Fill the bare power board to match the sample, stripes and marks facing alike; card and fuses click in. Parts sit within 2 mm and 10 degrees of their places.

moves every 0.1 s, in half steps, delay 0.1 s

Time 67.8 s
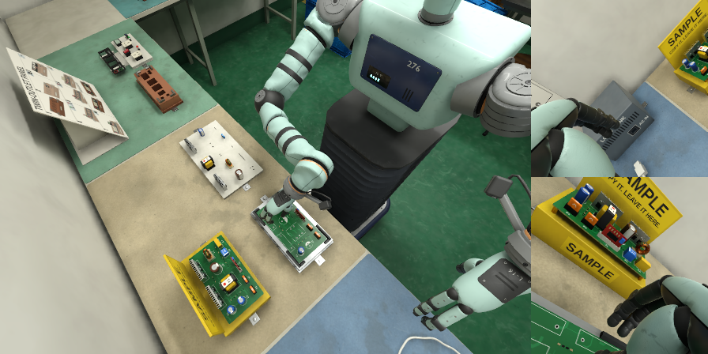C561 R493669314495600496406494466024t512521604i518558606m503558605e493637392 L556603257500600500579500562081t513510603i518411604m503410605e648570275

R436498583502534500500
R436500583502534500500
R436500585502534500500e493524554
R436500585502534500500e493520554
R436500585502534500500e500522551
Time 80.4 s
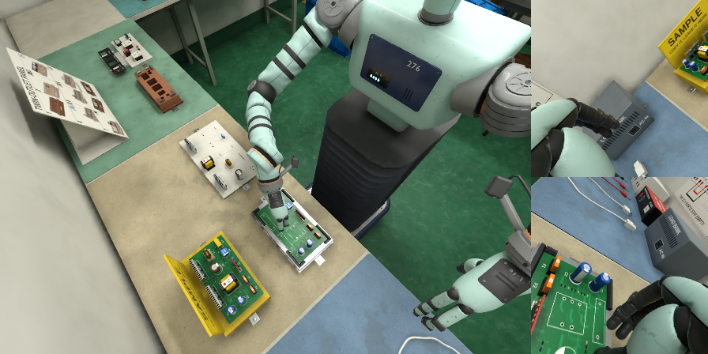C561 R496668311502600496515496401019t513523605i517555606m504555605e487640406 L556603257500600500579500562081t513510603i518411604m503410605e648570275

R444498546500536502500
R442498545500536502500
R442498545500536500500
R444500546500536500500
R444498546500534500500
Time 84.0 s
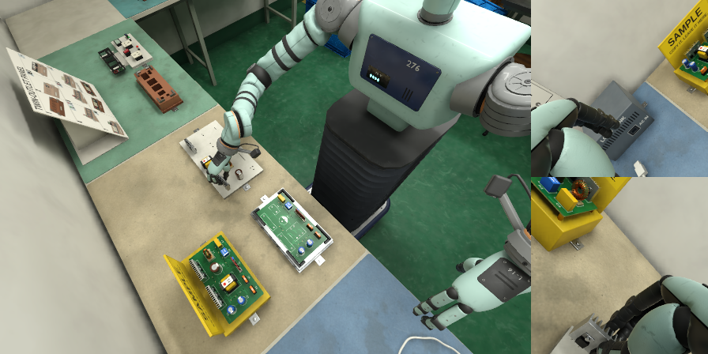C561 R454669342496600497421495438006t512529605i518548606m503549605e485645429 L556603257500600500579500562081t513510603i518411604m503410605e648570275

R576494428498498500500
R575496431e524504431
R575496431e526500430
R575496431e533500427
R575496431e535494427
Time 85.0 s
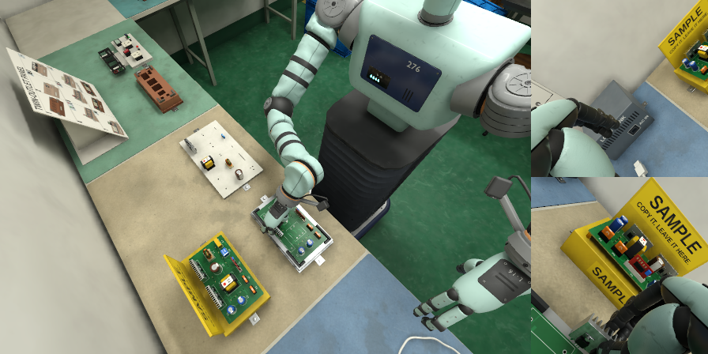C561 R495669302496600497422495438006t512529605i518548606m503549605e501643390 L556603257500600500579500562081t513510603i518411604m503410605e648570275

R516518489
R504510501t503514495i499490496
hold
hold
hold
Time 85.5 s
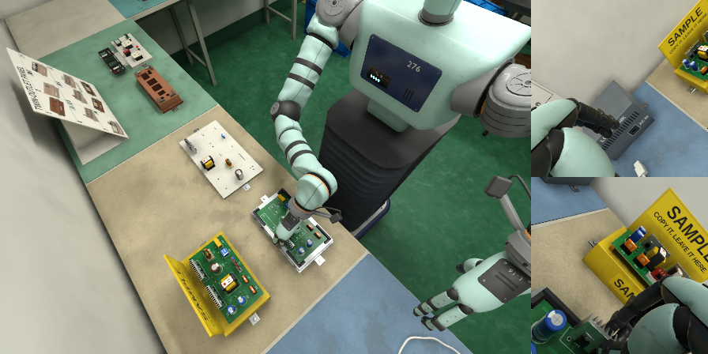C561 R501672296496600496422495438006t513530605i517548606m503549605e505642385 L556603257500600500579500562081t513510603i518411604m503410605e648570275

R500500502498500500500
R498502502496502497500
R498504502
R500506502
R501506504
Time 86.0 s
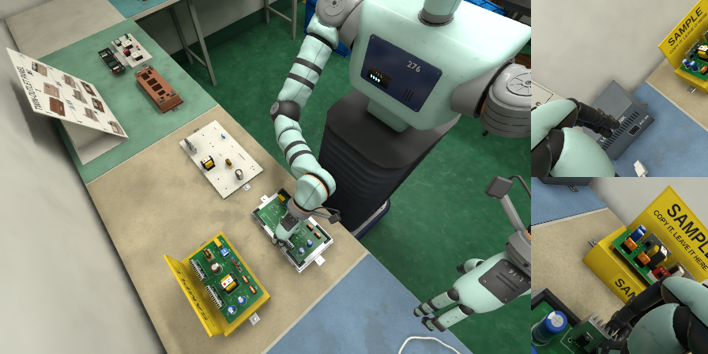C561 R500673296498600495421495439006t513530605i517548606m503549605e505643386 L556603257500600500579500562081t513510603i518411604m503410605e648570275

R501504504
hold
R500498502
hold
hold
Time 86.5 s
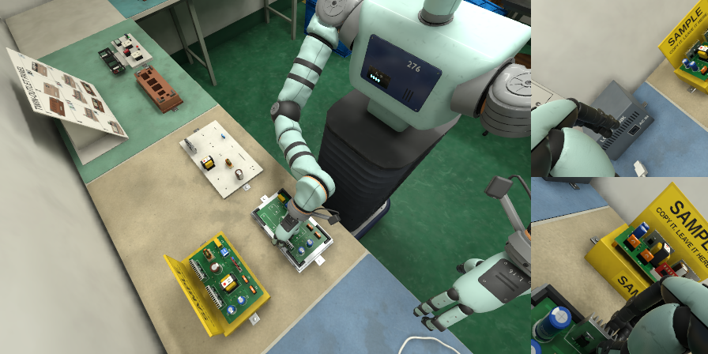C561 R500675296498600495421495439006t513530605i517548606m503549605e505643386 L556603257500600500579500562081t513510603i518411604m503410605e648570275

R502498502t501510497i500492497m500497499
R502500502t500503499i500497499m500499500
Rt500499500i500501500m500501500
Rt500499500i500501500m500502500
Rt500498500i500502500m500502500
R499496504t500498500i500502500m500503500
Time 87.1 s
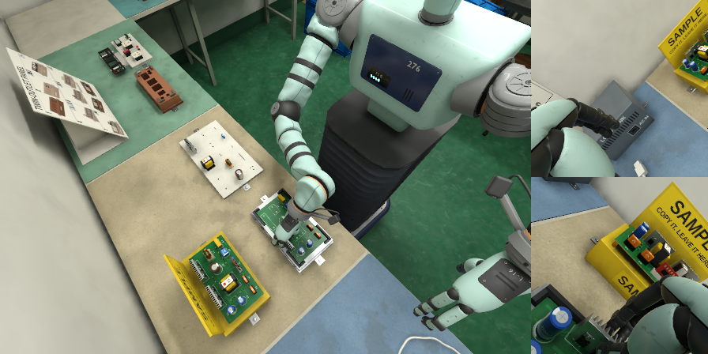C561 R500675296498600495421495439009t513528605i518550606m503550605e505643386 L556603257500600500579500562081t513510603i518411604m503410605e648570275

R499484504t500495500i499506500m500504500
R497470505t500498500i500503500m500501500
R483462523t500497500i500504500m500502500
R463462543t500499500m500502500e469502531
R445476562m500502500e449500551
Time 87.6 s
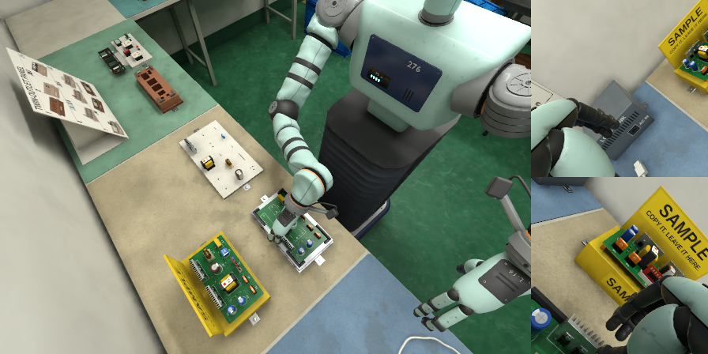C561 R498669299498600495421495439017t513524605i517554606m503554605e503643387 L556603257500600500579500562081t513510603i518411604m503410605e648570275

R434490574e444504566
R429498580502500500500e452506574
R427498581e458504575
R427500579e462500578
R429500580e466496579
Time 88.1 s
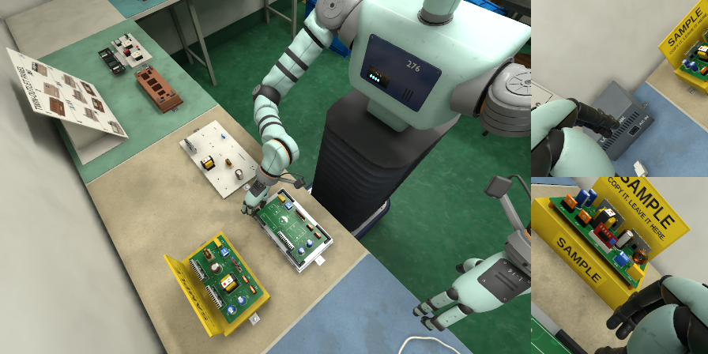C561 R479668320497600495421495438019t512524605i517556606m503555605e490645406 L556603257500600500579500562081t513510603i518411604m503410605e648570275

R429498580502500500500
R429500580
R429500580
R429498578
R429498578
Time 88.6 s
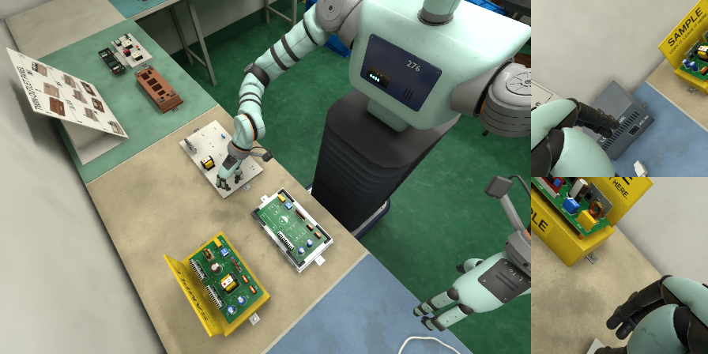C561 R459668342497600496421495438019t512524605i517556606m503555605e483642429 L556603257500600500579500562081t513510603i518411604m503410605e648570275

R429498580
R429500580502500500500
R429500578
R429498578
R429498580
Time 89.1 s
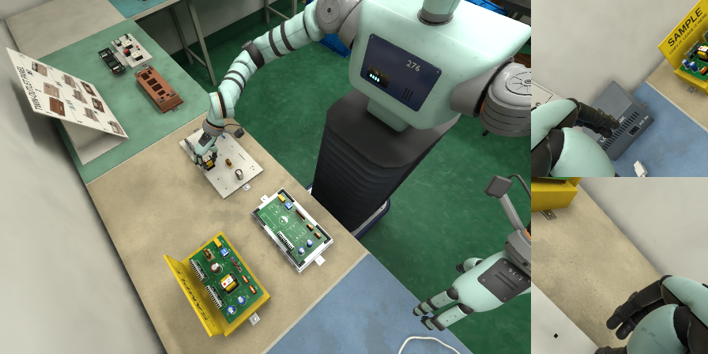C561 R439669363497600496422496438019t512524605i517556606m503555605e480636449 L556603257500600500579500562081t513510603i518411604m503410605e648570275

R431498578500500502500
R432498576
R434502574
R442506566502500500500
R465514540
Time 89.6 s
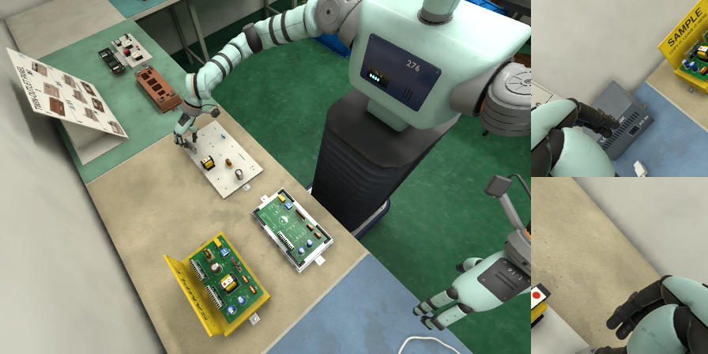C561 R420669384497600496422495438019t512524605i517556606m503555605e481629461 L556603257500600500579500562081t513510603i518411604m503410605e648570275

R487520516
R497514504
hold
hold
R504496503
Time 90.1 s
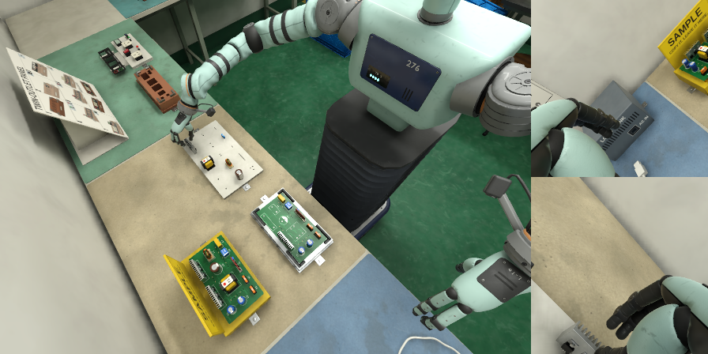C561 R416673388497600497422496438019t512524605i517556606m503555605e481629462 L556603257500600500579500562081t513510603i518411604m503410605e648570275

R504498503
R504508501
R506516501t500504500i500495500m500497500
R504520503t500506500i500492500m500495500
R502520502t500506500i500492499m500495500
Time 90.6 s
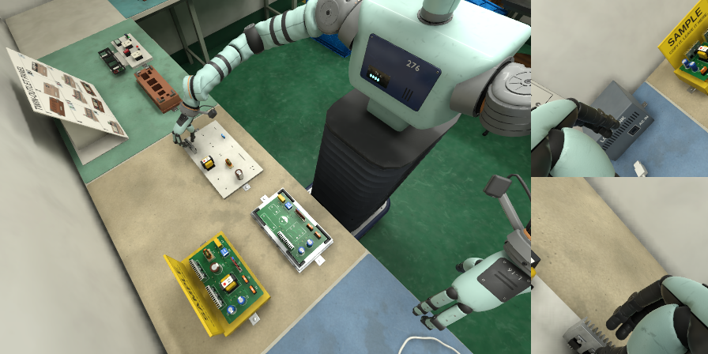C561 R417676388497600497422495438016t513525605i517554606m503554605e482630462 L556603257500600500579500562081t513510603i518411604m503410605e648570275

R502510500t500506500i500492499m500495500
Rt500502500i500497500m500495500
Rt500500499i500498499m500494499
Rt501506498i500495498m500499499
Rt501511496i500493497m500499498
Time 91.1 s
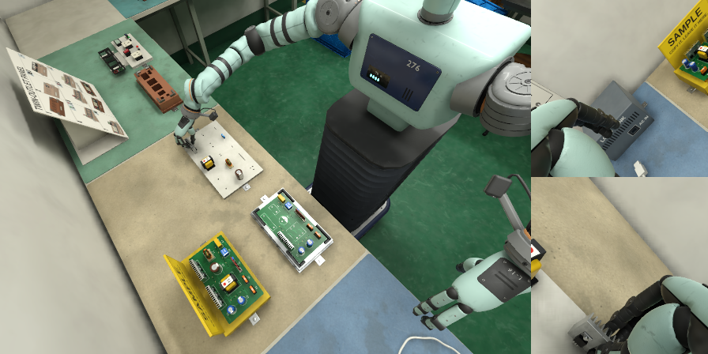C561 R417678388497600497422495438008t512527605i518548606m503548606e482631462 L556603257500600500579500562081t513510603i518411604m503410605e648570275

R502496500t502516495i500491497m500498498
R502484500
R502466500t501514496i499491497
R507446495t501513496
R517436487
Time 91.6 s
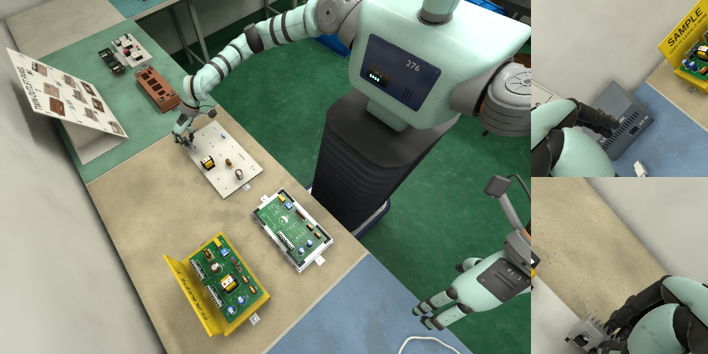C561 R417674388496600497422495438006t512529605i518548606m503549605e482630462 L556603257500600500579500562081t513510603i518411604m503410605e648570275

R540452463
R559474439
R570488426
R575494423
R574496425
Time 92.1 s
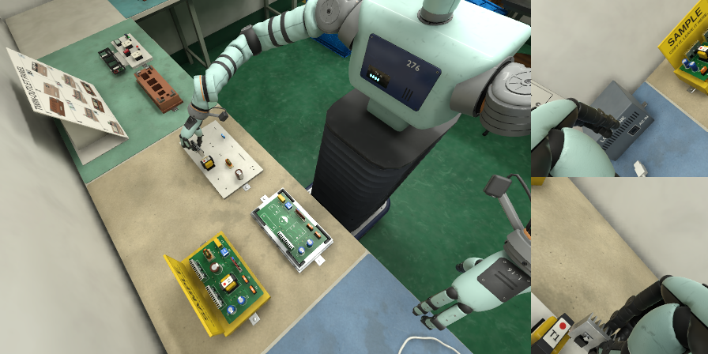C561 R431665373496600497422495438006t512529605i518548606m503549605e479629459 L556603257500600500579500562081t513510603i518411604m503410605e648570275

R574496425498500500500
R574498425
R574498427
R574496425
R574496425
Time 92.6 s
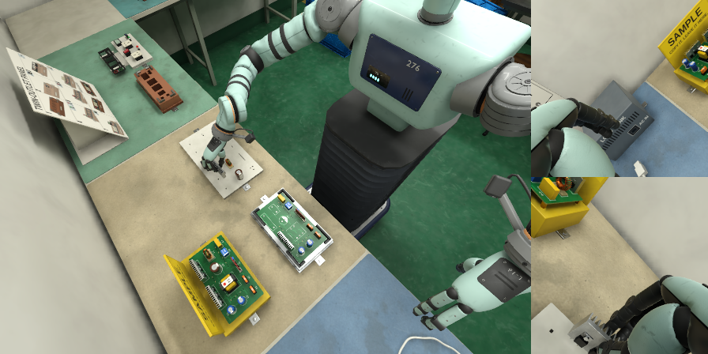C561 R451665352496600497422495438006t512529605i518548606m503549605e479636443 L556603257500600500579500562081t513510603i518411604m503410605e648570275

R574496425
R574498427
R574498427
R574496427498498500500
R574496427
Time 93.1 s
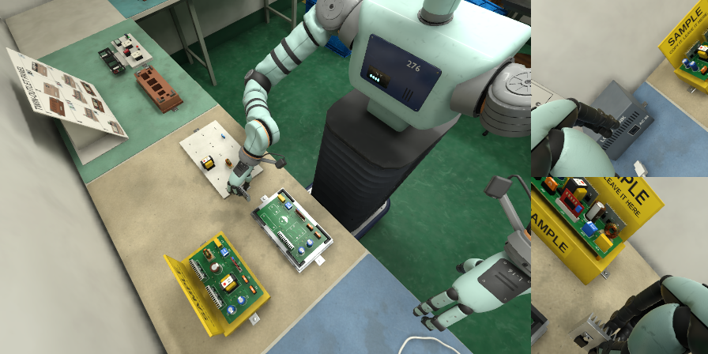C561 R471665330496600497422495438006t512529605i518548606m503549605e483642421 L556603257500600500579500562081t513510603i518411604m503410605e648570275

R571498429e530502420
R561508439e530498435
R548520453e528502453
R527526477e517504479
R509528498
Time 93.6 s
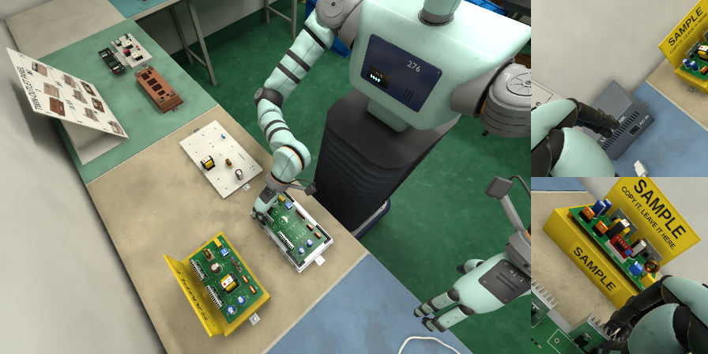C561 R488669313496600497422495438006t512529605i518548606m503549605e492643401 L556603257500600500579500562081t513510603i518411604m503410605e648570275

R501516504
R499502504
hold
hold
R498498502498504498500
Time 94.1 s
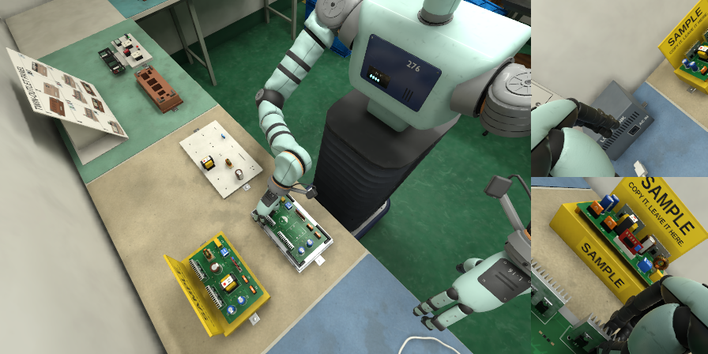C561 R488672312496600496422495438006t512529605i518548606m503549605e493644401 L556603257500600500579500562081t513510603i518411604m503410605e648570275

R496498501499508494500t502513496i499490496m501496499
R498498502
R500500502500502498500
R500502502500502500500
R500504502
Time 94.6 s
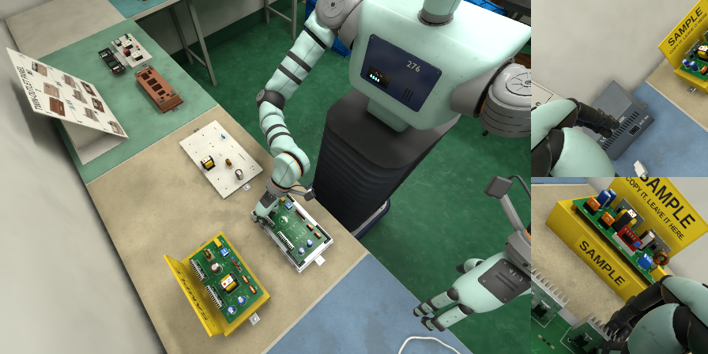C561 R487673312500600496419497441006t512529605i517547606m504549606e493645401 L556603257500600500579500562081t513510603i518411604m503410605e648570275

R501506504
R501506504
hold
hold
hold
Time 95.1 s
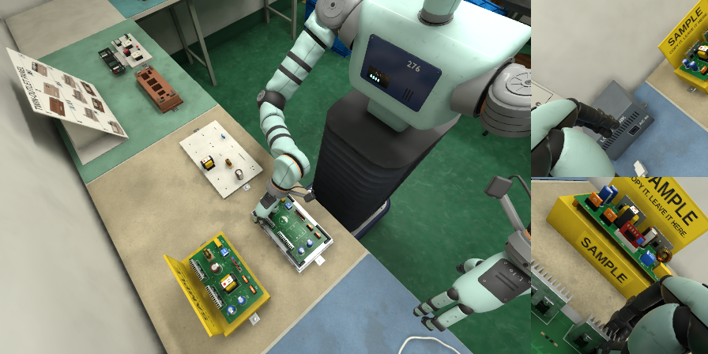C561 R487675312499600496419497441006t512529605i517547606m504549605e494645401 L556603257500600500579500562081t513510603i518411604m503410605e648570275

R500498502t501507498i500495498m500498499
Rt501500500i500499500m500499500
Rt500499500i500501500m500501500
R502500502t500499500i500502500m500502500
Rt500498500i500502500m500503500
R500496502t500497500i500503500m500503500
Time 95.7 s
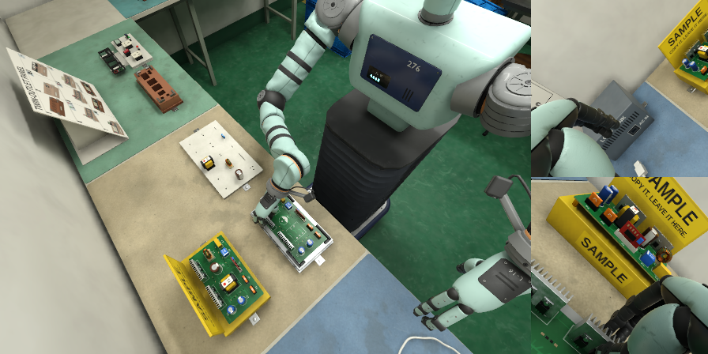C561 R487675312499600496419497441010t512527605i518549606m504550606e494645401 L556603257500600500579500562081t513510603i518411604m503410605e648570275

R499482504t500495500i500506500m500504500
R498470508t500499500i500502500m500501500
R487462526t501498500i500505500m500504500
R472462549e474496538
R459478571500498502500
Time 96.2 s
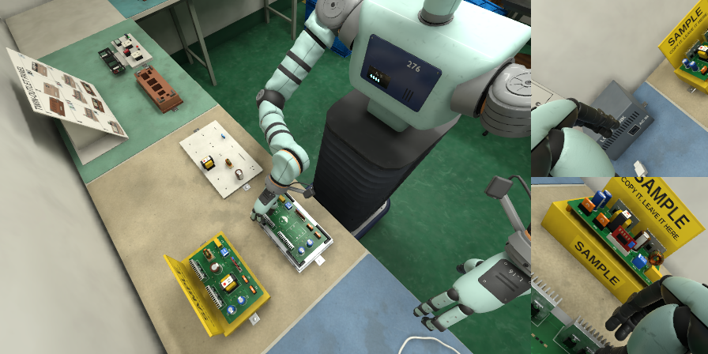C561 R486670314499600496419497441017t512524605i518554606m504554606e493645402 L556603257500600500579500562081t513510603i518411604m503410605e648570275

R448494585502498502500m500501500
R445500593502498500500
R447500593502498500500
R447500591e477486595
R445502591502498502500e479478596
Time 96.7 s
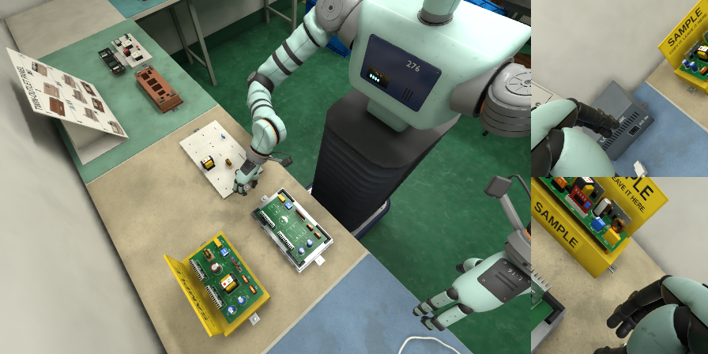C561 R471668339498600496421496439021t513523605i518557606m504557606e484644430 L556603257500600500579500562081t513510603i518411604m503410605e648570275

R445502591
R447502591
R450502586
R456508575502498502500
R474516548
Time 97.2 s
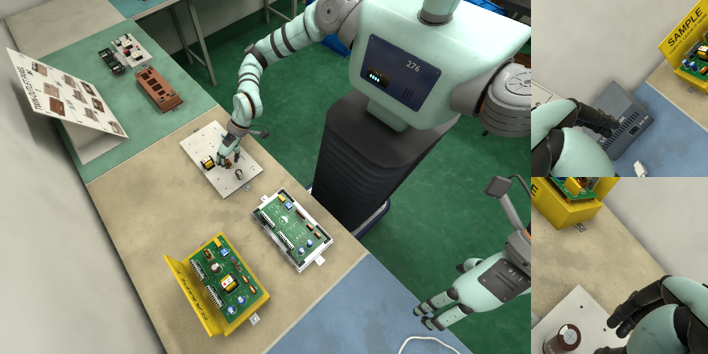C561 R458669362497600497421495439021t513523605i518557606m504557606e483639451 L556603257500600500579500562081t513510603i518411604m503410605e648570275

R490520520500500500500
R497514505
hold
hold
hold
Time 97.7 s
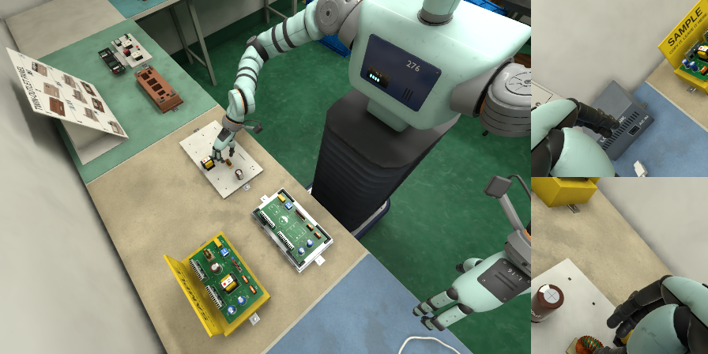C561 R454673368496600497422495438021t513523605i518557606m504557606e484638458 L556603257500600500579500562081t513510603i518411604m503410605e648570275

hold
hold
R502498500
R502498498
hold
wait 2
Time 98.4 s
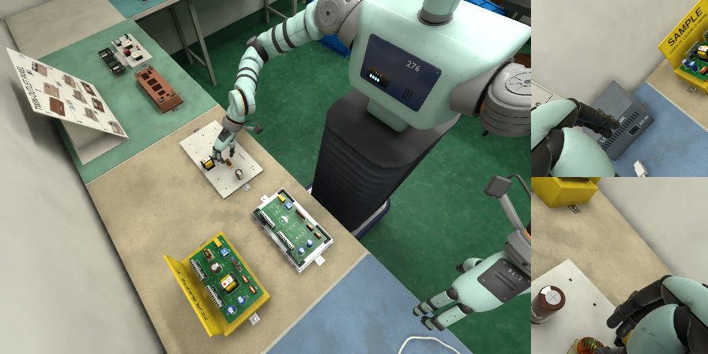C561 R454673368496600497422495438021t513523605i518557606m504557606e484638458 L556603257500600500579500562081t513510603i518411604m503410605e648570275

R502508502
R501518504t500505500i500495500m500496500
R501522504t500507500i500493500m500494500
R500520502t500507499i500493499
R500512502t500507499i500492499m500494499
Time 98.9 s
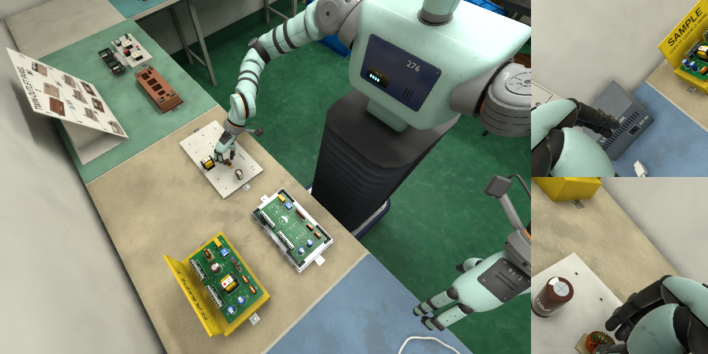C561 R454677368496600497422495438012t513527605i518552606m504552606e485639458 L556603257500600500579500562081t513510603i518411604m503410605e648570275

Rt500501500m500494500
Rt500502499i500498499m500499499
Rt500507498i500496498m500499499
Rt501513495i499495497m500498498
R502496502t501513495i499493497
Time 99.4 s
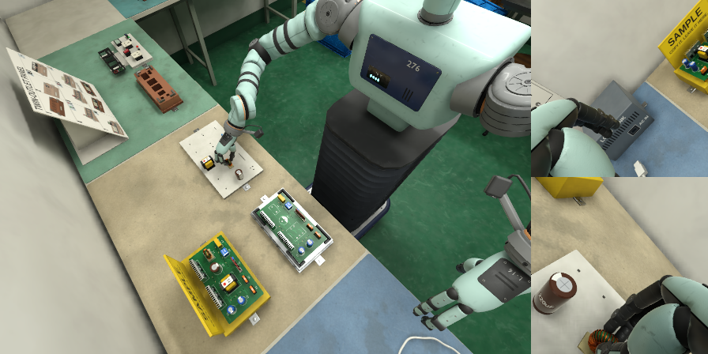C561 R454678368496600497422495438008t513528605i518549605m504550605e486640458 L556603257500600500579500562081t513510603i518411604m503410605e648570275

R502484500t501512496m500496499
R502466500m500496498
R502446500
R507432495
R526440475
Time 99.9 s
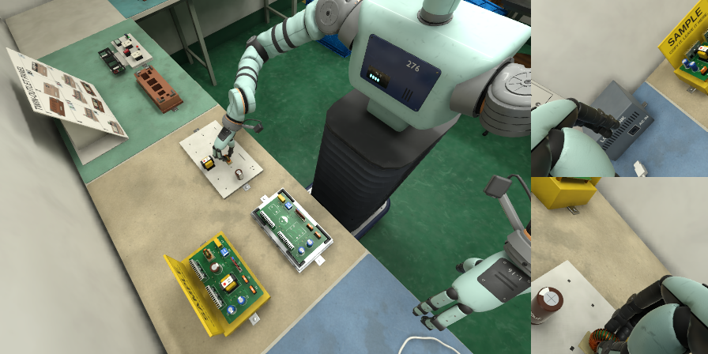C561 R455668367496600497422495438007t513530604i517550605m503550605e483636457 L556603257500600500579500562081t513510603i518411604m503410605e648570275

R544458452
R558478434
R566492426
R571496422
R570496424
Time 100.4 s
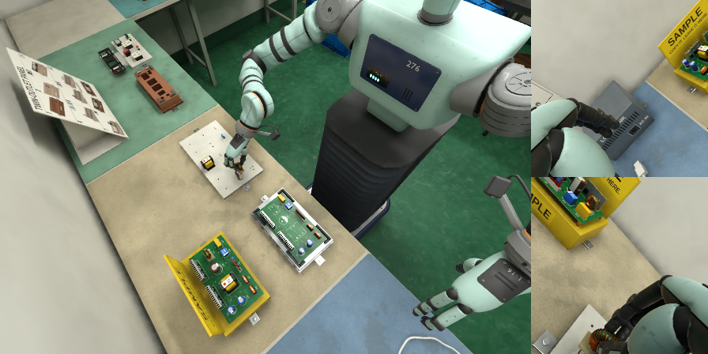C561 R468663351496600497422495438007t513530604i517550605m503550605e481639442 L556603257500600500579500562081t513510603i518411604m503410605e648570275

R570496424
R570496424
R570498426e526508411
R565502431e526502420
R549520449
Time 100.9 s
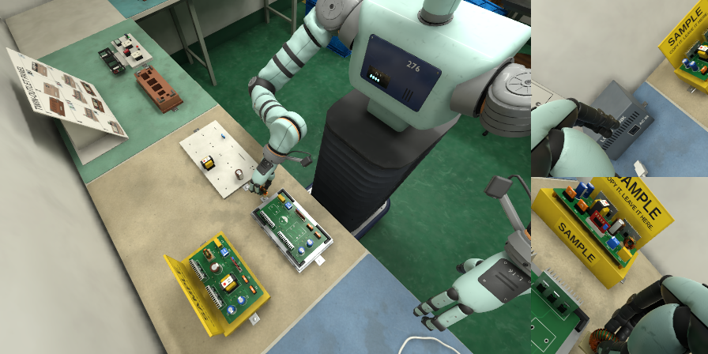C561 R487663329496600497422495438007t513530604i517550605m503550605e486644416 L556603257500600500579500562081t513510603i518411604m503410605e648570275

R531538469
R513540488
R502530500
R499516504
hold
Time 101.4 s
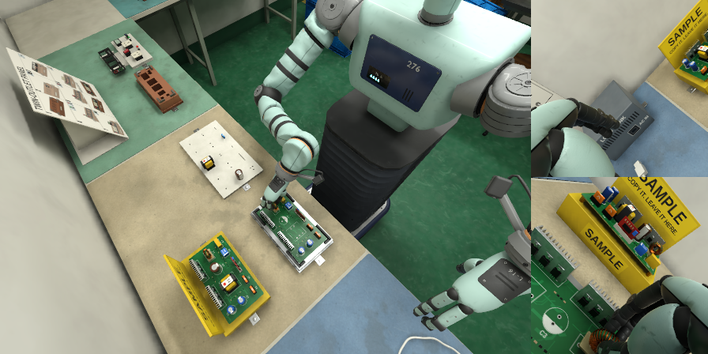C561 R493672323496600497422495438007t513530604i517550605m503550605e491647409 L556603257500600500579500562081t513510603i518411604m503410605e648570275

hold
hold
hold
hold
R499496504
hold
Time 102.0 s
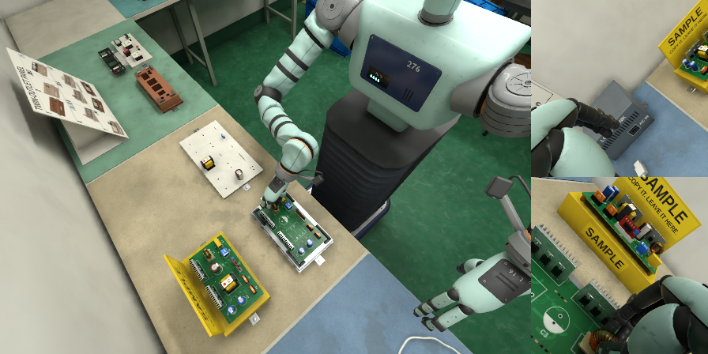C561 R493672323496600497422495438007t513530604i517550605m503550605e491647409 L556603257500600500579500562081t513510603i518411604m503410605e648570275

R501496504
hold
hold
hold
R500500502498496498500
R498504502498494498500
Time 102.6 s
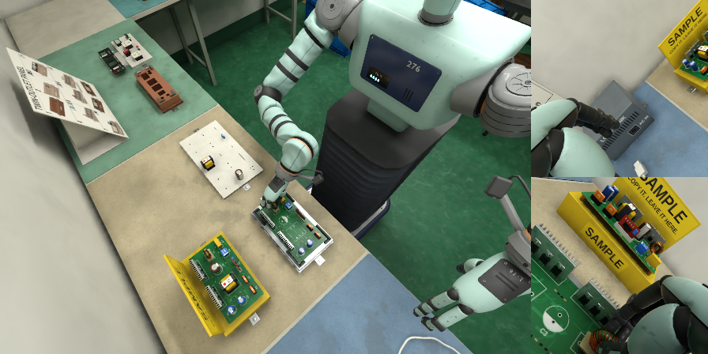C561 R493672323496600497422495438007t513530604i517550605m503550605e491647409 L556603257500600500579500562081t513510603i518411604m503410605e648570275

R500506502498496500500
R502506502
R499506504
R499504504
hold
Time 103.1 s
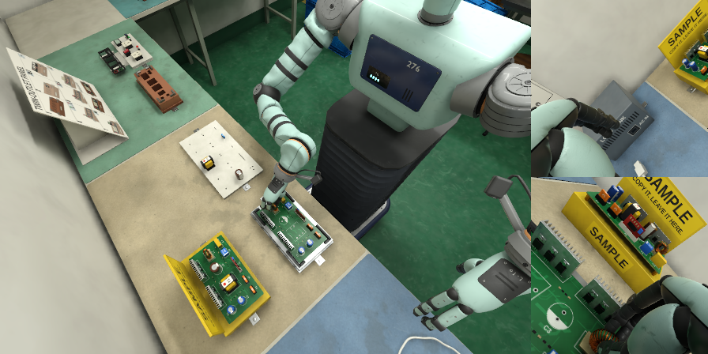C561 R493675323497600496423495436007t513530604i517550605m503550605e490647411 L556603257500600500579500562081t513510603i518411604m503410605e648570275

R502498502
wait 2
R500498502t500508497i500494498m500497499
R500500502t500503500i500498500m500499500
Rt500499500i500501500m500501500
Rt500499500i500502500m500502500
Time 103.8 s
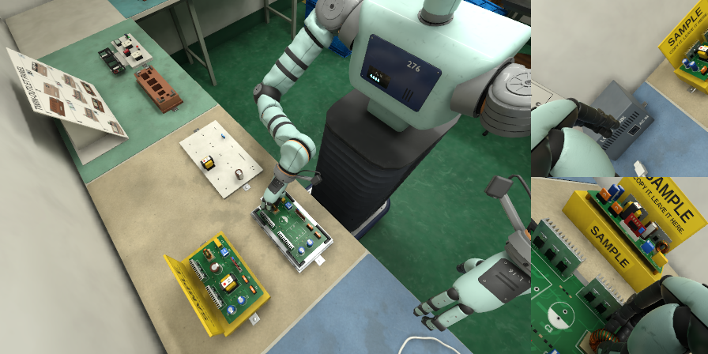C561 R493675323497600496423495436008t513529604i517550605m503550605e491647411 L556603257500600500579500562081t513510603i518411604m503410605e648570275

Rt500498500i500502500m500502500
R501496504t500498500i500503500m500503500
R501484504t500497500i500503500m500503500
R499472506500502500500t500498500i500501500m500502500
R487462516500512500500t500493500i500506500m500506500e494494499
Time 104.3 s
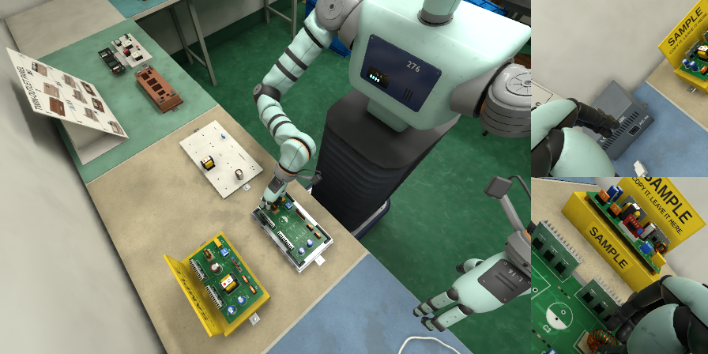C561 R493673323497600496423495436015t513526604i517554605m503554605e490647411 L556603257500600500579500562081t513510603i518411604m503410605e648570275

R473462531500522500500t500492500i500508500m500508500
R463476543500528500500
R458492549500534500500
R455498550502536500500t500498500
R455500552502536500500e511516518
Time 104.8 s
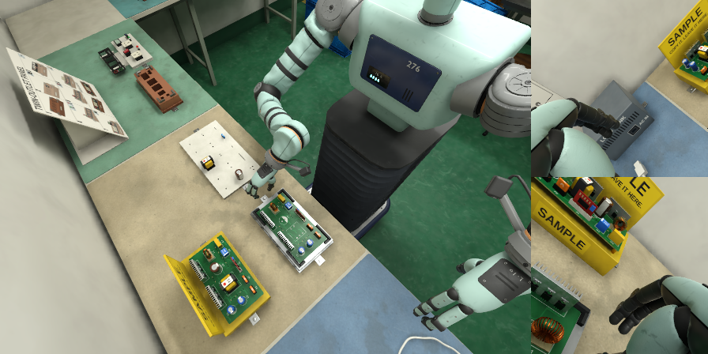C561 R484668333497600496410496457031t512518604i517562605m503562605e491649414 L556603257500600500579500562081t513510603i518411604m503410605e648570275

R455500552502538502500e513516517
R455500550502538502500e516518513
R455500550502536500500e518518512
R455502552502536500500e520518510
R455504552502538500500e519516508
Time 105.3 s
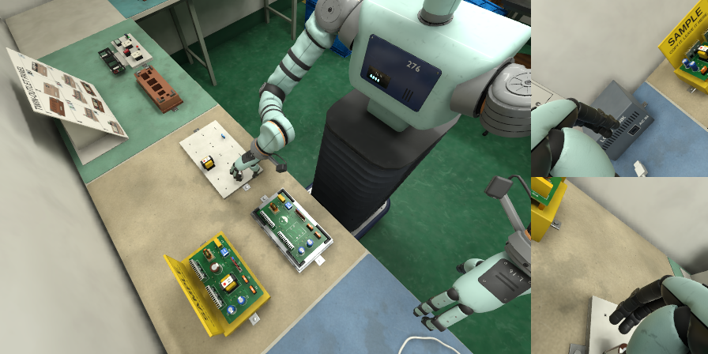C561 R471668347496600499401496490032t512517605i517562605m503562605e495654419 L556603257500600500579500562081t513510603i518411604m503410605e648570275

R460508547502534502500
R473516531502522502500
R489520516502510500500
R496512507500504500500
hold
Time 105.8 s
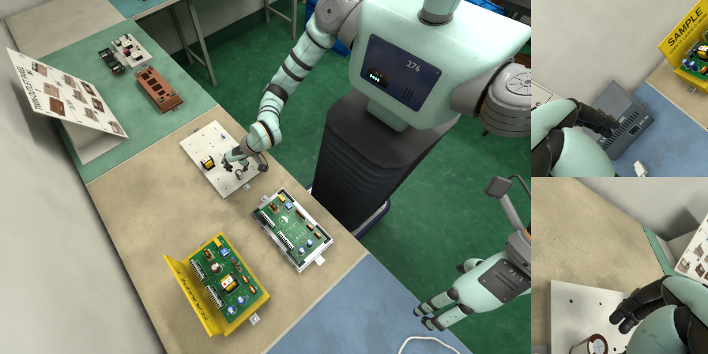C561 R463672355496600501401496511032t512517605i517562605m503562605e498657422 L556603257500600500579500562081t513510603i518411604m503410605e648570275

R502498502
hold
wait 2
R502508502
R502520502t500503500i500498500m500497500
R500524502t500506500i500495500m500495500
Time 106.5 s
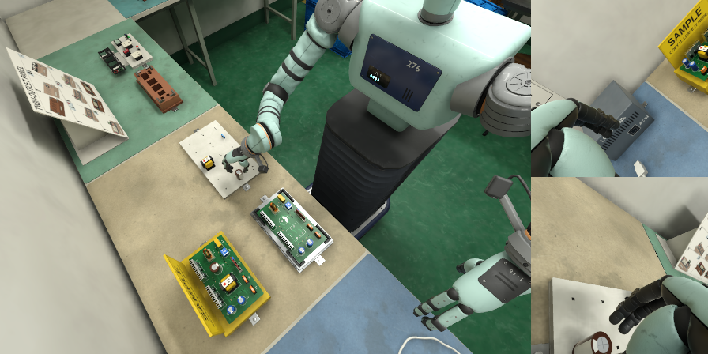C561 R464674355496600500401496512032t512517605i517562605m503562605e498657422 L556603257500600500579500562081t513510603i518411604m503410605e648570275

R500520502
R499510504t500505500i500495500m500495500
Rt500504500i500495500m500495500
R502498502500500500500t500499500i500495500m500495500
Rt500501500i500499500m501500500
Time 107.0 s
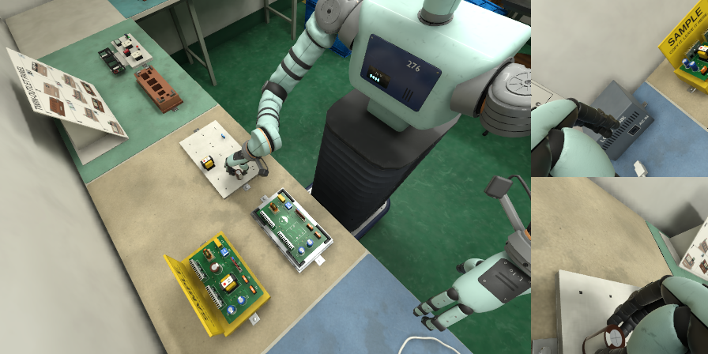C561 R463678355496600500401496512020t512522605i518556606m503555605e497656424 L556603257500600500579500562081t513510603i518411604m503410605e648570275

Rt501506498i500497499m500500499
R502496502t501512497i500496498m500499499e492494500
R502484502t501514496i500494498m500497499
R500470502t501511497i500493498
R500450500t501511497m500496498
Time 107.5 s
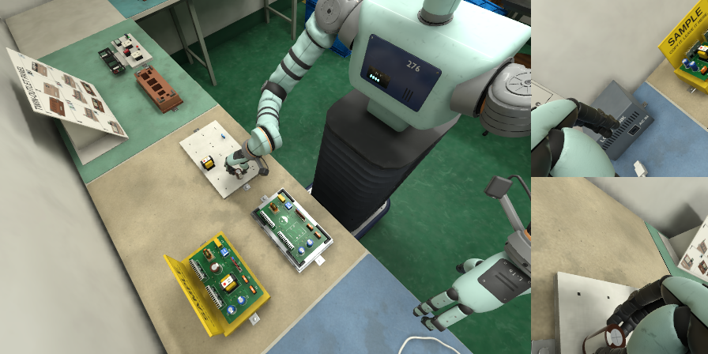C561 R464676355496600500401496512019t513524604i518556605m503556605e497656424 L556603257500600500579500562081t513510603i518411604m503410605e648570275

R504434499500496500500i499492498
R514440491500486500500
R520456480500476502500e489488485
R526476473500468500500e469478502
R528492471500464500500e464474509
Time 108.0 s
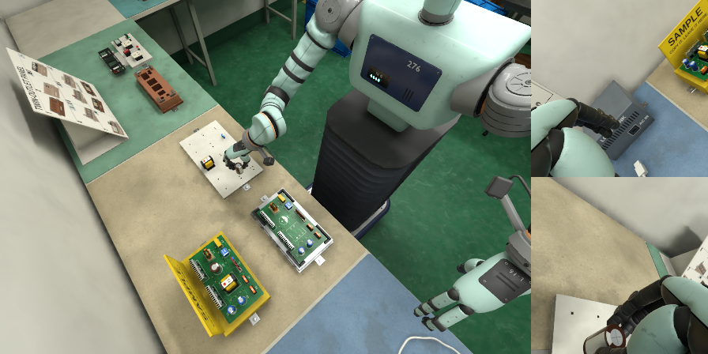C561 R467663351495600500400495498018t513524604i517555605m503555605e499656418 L556603257500600500579500562081t513510603i518411604m503410605e648570275

R528496471500464500500e465474511
R528498473500464498500e467472510
R528498471500464498500e472474507
R530498471498464500500e475476503
R530496471498464500500
